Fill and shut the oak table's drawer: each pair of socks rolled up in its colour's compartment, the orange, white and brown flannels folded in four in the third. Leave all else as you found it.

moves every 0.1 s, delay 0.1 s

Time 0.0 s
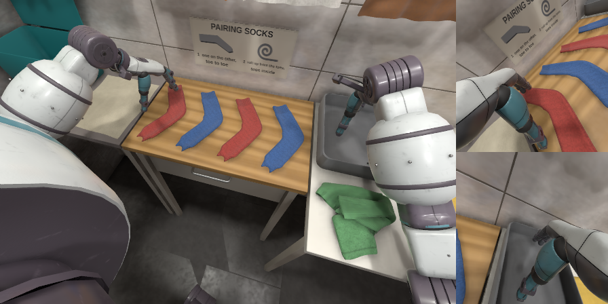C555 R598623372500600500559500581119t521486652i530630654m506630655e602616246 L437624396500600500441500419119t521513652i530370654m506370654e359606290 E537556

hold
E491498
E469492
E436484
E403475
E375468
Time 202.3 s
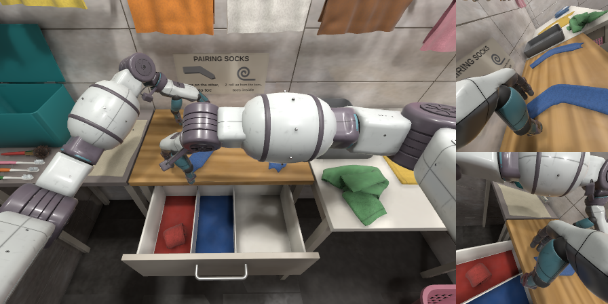C547 R465625351502600498427503568073t521511653i530604655m506605654e600567323 L467624410507600505409508460071t521487654i530396655m506396655e397605302 E500548

R513508537501484502500e512489497 L509508516499495505500
R512512536500485501500 L508511516499495504500
R510512530500488501500 L507510513499495503500
R507509522500492501500 L504507509500496502500
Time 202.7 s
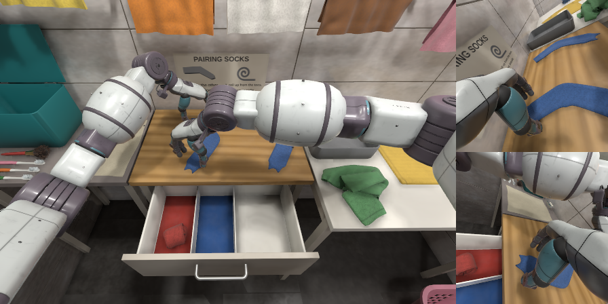C547 R470628366501600499413501550073t521511653i530604655m506605654e603563323 L470628416500600503412502453071t521487654i530396655m506396655e403603307 E500548

R504505511500496500500 L503503504500498501500
hold
L500499500
hold
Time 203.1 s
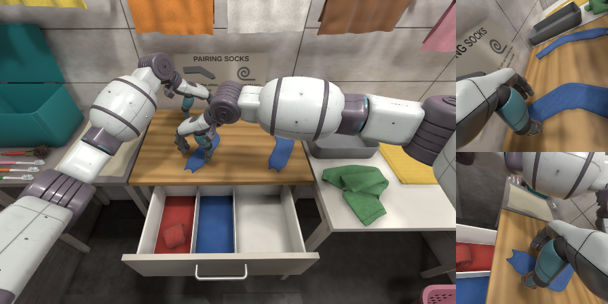C547 R472629370501600499411501545073t521511653i530604655m506605654e603563323 L471630418499600502413500451071t521487654i530396655m506396655e404602308 E500548

hold
hold
R500502500 L500502500
R500505500 L500504500
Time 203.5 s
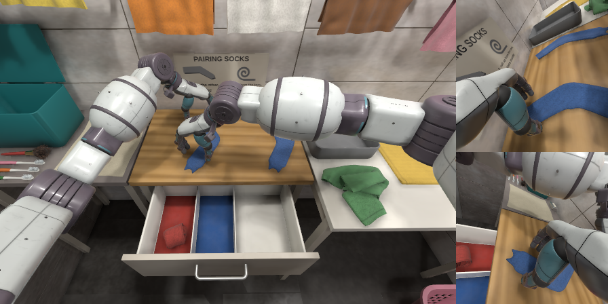C547 R472630370501600499411501545073t521511653i530604655m506605654e603564322 L471630418499600503413500451071t521487654i530396655m506396655e404603307 E500548

R499507500 L500507500
R499509500 L500509500
R500509500 L500510500
R500509500 L500509500
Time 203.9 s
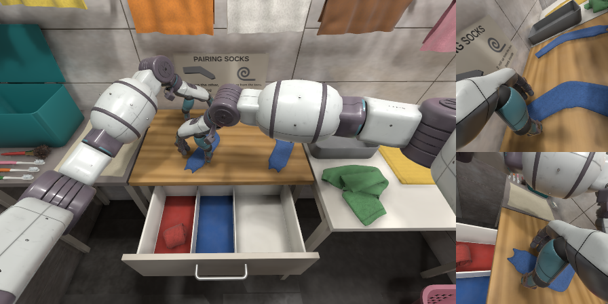C547 R472633370501600499411501545073t521511653i530604655m506605654e603566322 L471633418499600503413500451071t521487654i530396655m506396655e404604307 E500548

R500507500 L500507500
R500506500 L500506500
hold
hold
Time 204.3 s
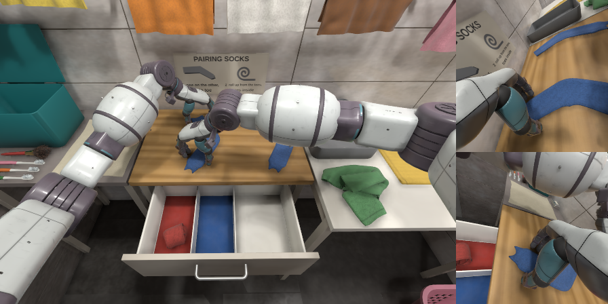C547 R472636370501600499411501545073t521511653i530604655m506605654e602567322 L471636418499600503413500451071t521487654i530396655m506396655e405605306 E500548

hold
hold
R500501500 L500500500
L500501500
R500501500
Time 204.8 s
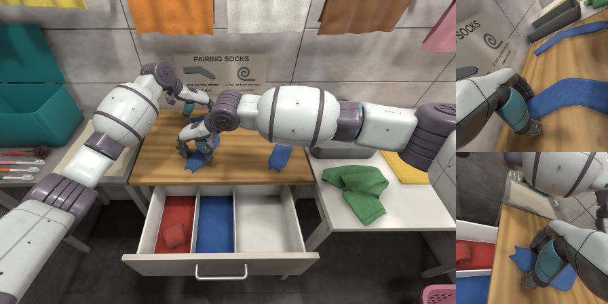C547 R472636370501600499411501545073t521511653i530604655m506604654e602567322 L471636418499600503413500451071t521487654i530396655m506396655e405605306 E500548

R500501500 L500501500
L500501500
R500502500
L500501500
hold
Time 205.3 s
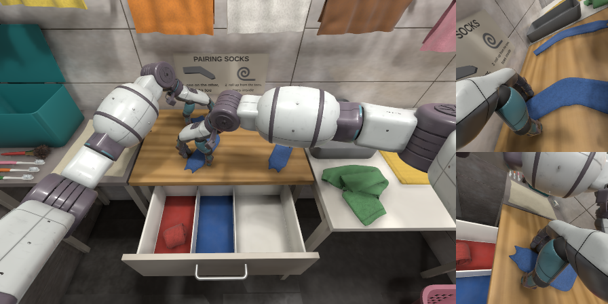C547 R472636370500600500411500545072t521511653i530604655m506604654e602567322 L471636418499600503413500451071t521487654i530396655m506396655e405605306 E500548

hold
Rt500504500i500497500m500497500 Lt501494500i500503500m500504500
R500501500t500507500i500493500m500493500 Lt501491500i500506500m500507500
Rt500510500i500490500m500490500 Lt500488500i500509500m500510500
Rt500511500i500488500m500489500 Lt500489500i500511500m500511500
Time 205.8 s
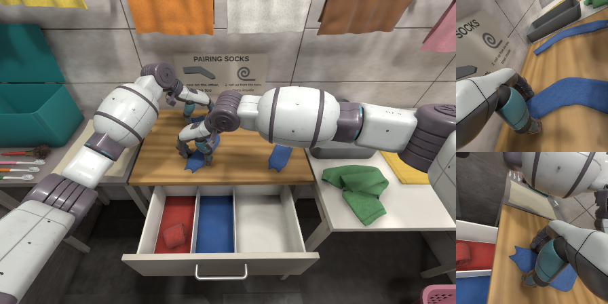C547 R472636370500600500411500545057t521519653i530598655m506596654e603567322 L471636418499600503413500451054t521478654i530403655m506404655e405605306 E500548

Rt500510500i500488500m500489500 Lt500490500i500511500m500511500
Rt500509500i500488500m500489500 Lt500491500i500511500m500511500
Rt500509500i500494500m500495500 Lt500497500i500506500m500506500
Rt500503500i500494500m500496500 L500501500t500497500i500505500m500504500
